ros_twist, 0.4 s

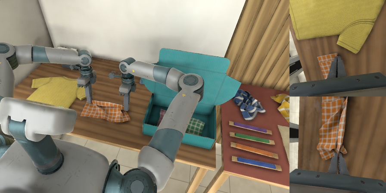R 565 -41 24, -20 0 -98, 98 0 -20, 5. L 566 183 23, -21 -4 -98, 98 0 -21, 2. Base. Camera -126 -287 840, 70 15 -70, 24 -97 3

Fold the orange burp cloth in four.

right_twist: {linear: {x: 0.017, y: -0.001, z: 0.002}, angular: {x: 0.00, y: 0.01, z: 0.00}}
right_gripper: {position: 0.030}
left_twist: {linear: {x: 0.004, y: 0.000, z: -0.002}, angular: {x: 0.00, y: 0.00, z: 0.00}}
left_gripper: {position: 0.000}
cmd_vel: {linear: {x: 0.000, y: 0.000}, angular: {z: 0.000}}
